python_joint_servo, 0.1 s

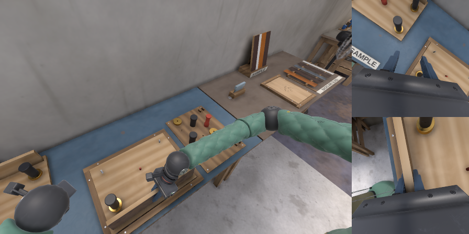R joints 57 19 -87 108 -120 58 -4, 567 233 56, -1 55 -84, 100 2 0, 17. L joints 63 82 -74 126 -131 72 75, 666 509 236, 49 22 -84, 40 -91 0, 56. Torso joints 799. Base. Camera 344 297 795, 55 -39 -74, -55 -83 3
right.servo_j([0.996, 0.332, -1.520, 1.883, -2.098, 1.016, -0.073])
right.gripper.move(0.017)
left.servo_j([1.093, 1.435, -1.288, 2.196, -2.293, 1.258, 1.301])
left.gripper.move(0.056)
torso.move(0.799)
base.move(0.000, 0.000, 0.000)

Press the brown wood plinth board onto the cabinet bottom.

right.servo_j([0.999, 0.334, -1.518, 1.891, -2.098, 1.022, -0.068])
right.gripper.move(0.000)
left.servo_j([1.094, 1.438, -1.287, 2.201, -2.293, 1.260, 1.302])
